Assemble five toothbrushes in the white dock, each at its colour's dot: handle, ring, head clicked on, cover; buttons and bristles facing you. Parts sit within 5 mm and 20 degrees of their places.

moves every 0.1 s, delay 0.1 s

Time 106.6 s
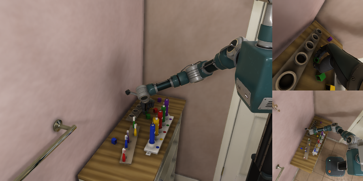C528 R520708572500600500537500593018t516531623i524565625m506565625r490540559l478541553e589630547

R513458483500487500500
R517453477500485500500t501508498i499497499m500495499r500501499l500501499
R519452474500484500500t501510498i499496499
R519453473500484500500t501511497i499495499m500494498r499501499
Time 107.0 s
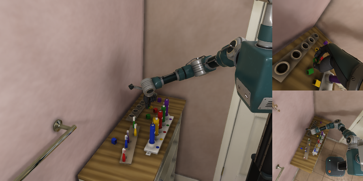C528 R524693566500600500522500598018t516531624i524565625m506564625r490541557l478542551e598622556

R519453472500484500500r499501499e519463521
R520453472499484499500t501511497i499494499m499493498r500502499
R521454471499483499500i499494498
R523458467499482499500
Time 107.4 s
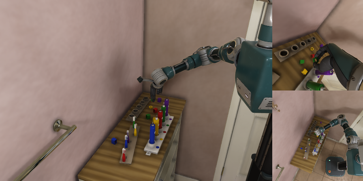C528 R532674556499600501499499600017t516532624i523564625m506564625r490543556l478542551e606608564

R525471464500483500500
R525489463500485500500
R521505470499488500500
R512512482499493499500
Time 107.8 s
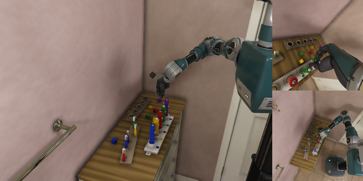C528 R541662542500600501476499597017t516531624i523564625m506563625r490543556l478542551e611597568

R506511492500497499500
R502506496500499500500
hold
hold
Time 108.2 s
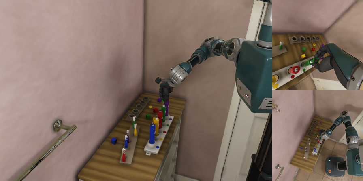C528 R545666538500600500469500595017t516531624i523564625m506563625r490543556l478542551e612598568

hold
R500501499t500512497
R499503499
R499507498
R500511498t500510497i500496499m501495498
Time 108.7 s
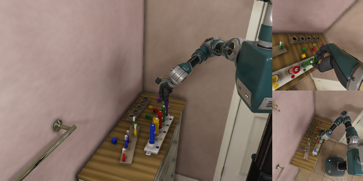C528 R544667538500600500469500595017t516531624i523564625m506563625r490543556l478542551e612598567

R502513499t499508497i500497499
R502512499
R501510499t500508498
R500509498
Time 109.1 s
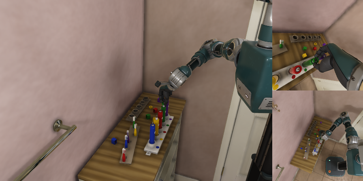C528 R544671538500600500469500595018t515531624i524564625m507564625r490543556l478542551e612601567

R500507499
R501507499
R502505499t501511497i499496499
Rt501512496m499494497
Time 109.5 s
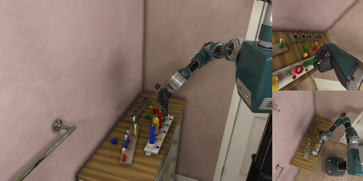C528 R544674538500600500469500595018t515530624i524564625m507563625r490543556l478542551e612603566

Rt501513496
hold
Rm500494498
R501500499t501506498i500498499m500497499
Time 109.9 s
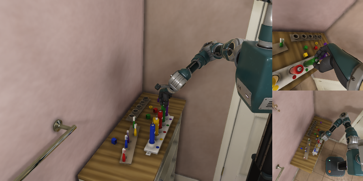C528 R544675538500600500469500595017t515531624i523564625m506563625r490543556l478542551e612603566

R500499499t500499500i500499500m500500501
Ri500501500m500501500
Rt500499500i500502500m500502500
R501497499t500499500i500503500m500502500
R501492499t500498500i500503500m500503500
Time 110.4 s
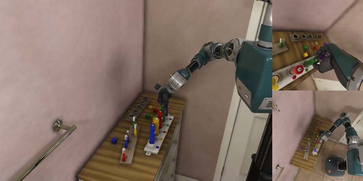C528 R544675538500600500469500595021t515529624i523566625m506565625r490543556l478542551e612604566

R501484499t500493500i500506500m500506500r500498504l501498502
R501476498m500506500l500499503
R501474499r500498507l501498505
R501479499t500498500r500500504l500499503
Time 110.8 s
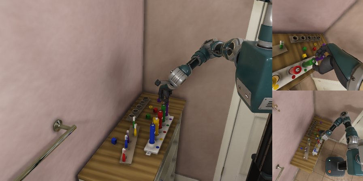C528 R544668538500600500469500595033t515523624i523571625m506571625r490542559l478541553e612600567

R501488499r500500504
R501495498l500500502
Rr500500502
Rt500499500r500500502
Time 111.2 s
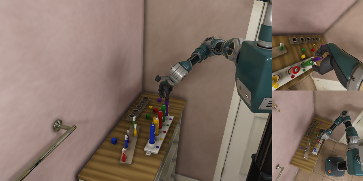C528 R544663538500600500469500595035t515522624i523572625m506572625r490541564l478540556e612597568

Rl500500502
Rr500499501e498493501
hold
Rl501499501e496488502
Re496488502
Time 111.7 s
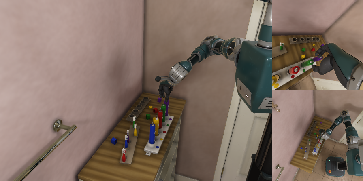C528 R544663538500600500469500595036t515521624i523572625m506572625r490541566l478540559e611596568

Re495486502
hold
Re498490502
hold
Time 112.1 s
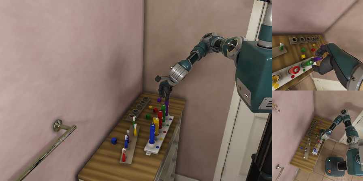C528 R544663538500600500469500595036t515521624i523572625m506572625r490540566l479539560e609592569

Re498492501
hold
hold
hold
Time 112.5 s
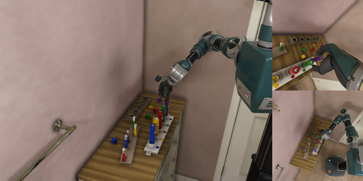C528 R544663538500600500469500595036t515521624i523572625m506572625r490540566l479539560e608590569

hold
R501499499
hold
R501498499e502500501
Re503503501
Re505507501
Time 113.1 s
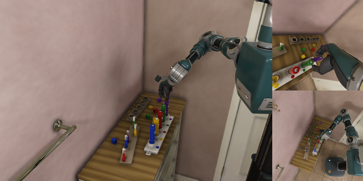C528 R544663538500600500469500595036t515521624i523572625m506572625r490540566l479539560e608590569

Re505508501
Re505510501
Re505510501
Re505510501
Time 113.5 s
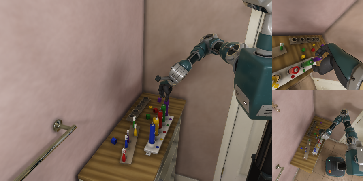C528 R544663538500600500469500595036t515521624i523572625m506572625r490540566l479539560e609594569

Re505511501
R501500499e505513501
Re504511501
R501500499
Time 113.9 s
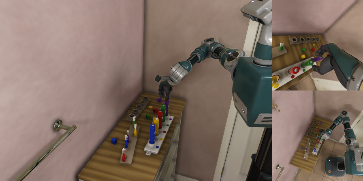C528 R544663538500600500469500595036t515521624i523572625m506572625r490540566l479539560e611599570

hold
hold
hold
hold
R500496501500502500500
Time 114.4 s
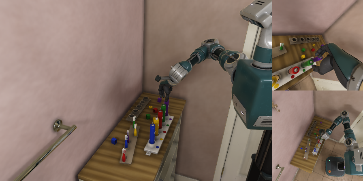C528 R544663538500600500469500595036t515521624i523572625m506572625r490540566l479539560e611601570

R499493506500504500500
R495500521500507500500
R491511535500510500500
R489522545500511500500
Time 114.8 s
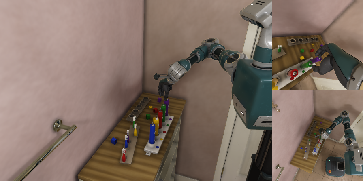C528 R543662541500600500474500597036t515521624i523572625m506572625r490540566l479539560e612600570

R488526548500511500500
R489528550501512500500
R488528549501512501500
R488529549501511501500
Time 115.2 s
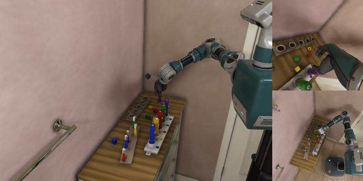C528 R538672561501600499490501600036t515521624i523572625m506572625r490540566l479539560e612600570

R488529548501511501500
R489535544501512500500
R491540538501512500500
R493545527501511501500
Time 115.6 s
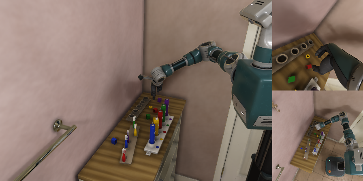C528 R533685581500600500507500600036t515521624i523572625m506572625r490540566l479539560e607606569

R496544517501509501500
R499535506500506501500
R501522501500504500500
R501510499
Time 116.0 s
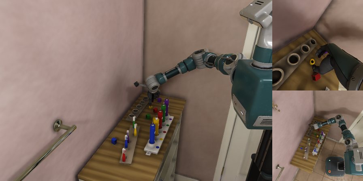C528 R530702589500600499519500598036t515521624i523572625m506572625r490540566l479539560e600616566

hold
hold
hold
R501500499
R501502499t500504500m500498500l500500499
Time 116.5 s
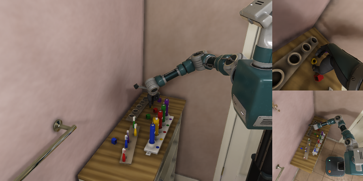C528 R530705590500600500521500598036t515521624i523572625m506572625r490540566l479539560e599618565

R501505499t500502500i500498500m500497500l500501500
R501506499t500502500i500500501m500499500
R501506499t500499500i500501500l500500501
R501505499i500501500m500499500
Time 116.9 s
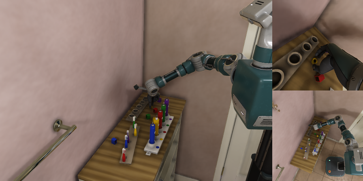C528 R530707590500600500521500598032t515524624i523571625m506570625r490540566l479540560e599619565

R501505499t500504500i500498500m500497500l500500499
R501505499t501510499i500495500m500495499r500500497l500500497
Rt501512498i500494499m500494498l501500497
R501499498t500498500i501500500m500501500r500500501l500500501
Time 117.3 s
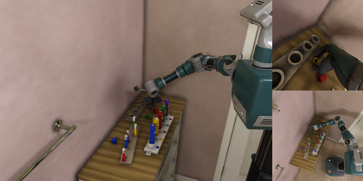C528 R530709590500600500521500598027t515527624i523570625m506568625r490540565l479539559e598620565

Rt499493501i500501500m500504501l500500502
Rt499492502
Rt500496501i500501501
hold
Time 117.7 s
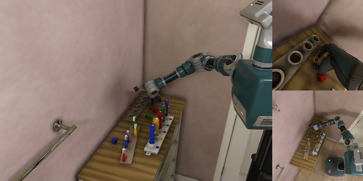C528 R530709590500600500521500598029t515525624i524569625m506569625r490540566l479539559e598620565

Rt500499500
Rt500503500i500497500m500498500
Rt500506500i500493500m500495500
hold
Rt500505500i500493500m500495500
Rt500504500i500493499m500495500
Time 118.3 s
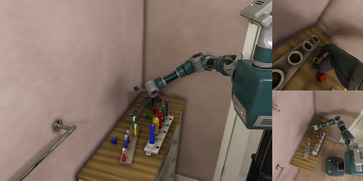C528 R530709590500600500521500598022t515529625i524565626m506566625r490540566l479539560e598620565

Rt500499500i500498499m500495500
Rm500495500
Rt501506498i499496499m500499499
Rt501512498i499493499m500499499r500500498l500500498
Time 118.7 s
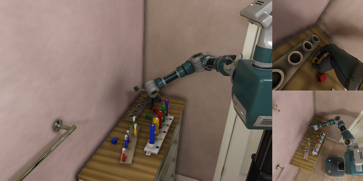C528 R530709590500600500521500598019t515528625i524563626m506561626r490540566l479539560e598620565

Rt501514497m500498499r500500497l501500497
R501499499t501512497i499493498m500497498
R501494499t501513497i498492498m500495498r500500497l501501497
R501488499501497500500t502513496i498491497r500500497
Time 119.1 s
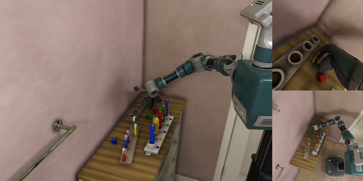C528 R530709590500600500521500598017t514530625i524562626m506562625r491540563l479539557e598620565

R501479493501491501500l500500498
R501474484500484501500r499500497l500500498
R501471475500479500500t502514496l500500498
R501471468500477500500r500501497l500501498
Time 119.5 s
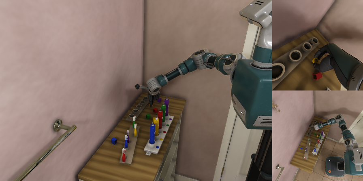C528 R530702587500600500509500600016t514530624i524562626m506561625r490540560l479540554e602615567

R500471463500476500500r500501498l500501498
R500472461499475500500
R501472461499475500500
R501472461499475500500r500501499l500501499
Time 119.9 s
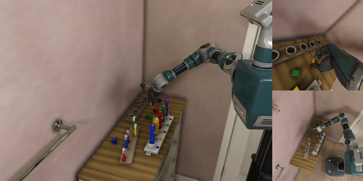C528 R530691573500600501476499597016t514530624i524562626m506561625r490541557l478541552e609606569

R501472462500475500500
R500472462500475500500
R501472462500476500500t503514496r499501499
R501472461499476500500
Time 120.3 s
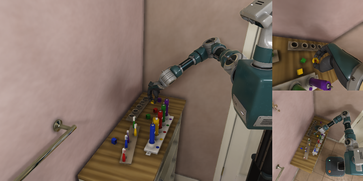C528 R530680558500600501444499583016t514530624i524562626m506561625r490542556l478542551e615599570

R501472461499475500500
R500472461500475500500
R501474461500475500500
R501477460500475500500
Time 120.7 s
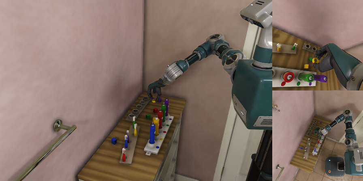C528 R531670545500600500421500562016t515530624i524562626m506561625r490542556l478542551e619594570

R501483459499475500500
R500488457499476500500
R500495455499476500500
R500501454500476500500
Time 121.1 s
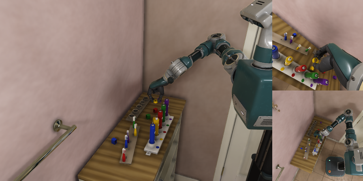C528 R531661527500600500404500527016t515530624i524562626m506561625r490542556l478542551e619594570

R501506457500477500500
R501508461500479500500
R501510472499485500500
R501511483499491500500
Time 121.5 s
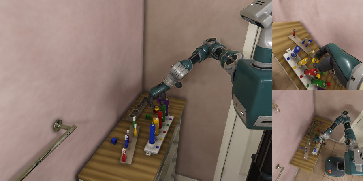C528 R531663510500600501400500495016t515530624i524562626m506561625r490542556l478542551e612601570

R501508493
R502503498500499500500
R501500499
hold
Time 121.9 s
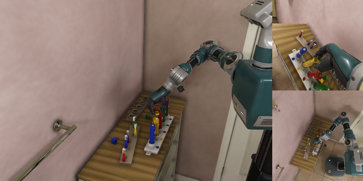C528 R531666505500600500401500487016t515530624i524562626m506561625r490542556l478542551e610603570

hold
R501501500
R501503500
R501507500
R501510499
